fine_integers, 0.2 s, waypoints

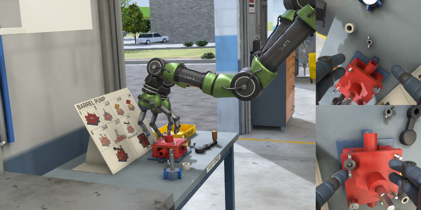R 643 -139 96, -23 5 -97, -95 20 24, 61, tips 0 -39 145, 12 39 146, -12 39 147. L 654 28 150, -23 -4 -97, 95 19 -24, 70, tips 0 44 146, 12 -43 147, -12 -43 147. Camera 406 1560 546, 16 -97 -19, -99 -15 -6
64262,-13896,9601,18745,-23120,-2779,6104,0,-3945,14495,1151,3874,14646,-1151,3864,14662,65404,2802,15034,-18844,-23036,2738,6968,0,4401,14586,1151,-4281,14688,-1152,-4273,14680

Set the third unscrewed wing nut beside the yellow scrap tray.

64242,-13883,9610,18744,-23120,-2779,6111,0,-3930,14494,1151,3870,14651,-1151,3899,14665,65394,2821,15052,-18839,-23047,2740,7027,0,4357,14587,1151,-4318,14689,-1151,-4303,14706
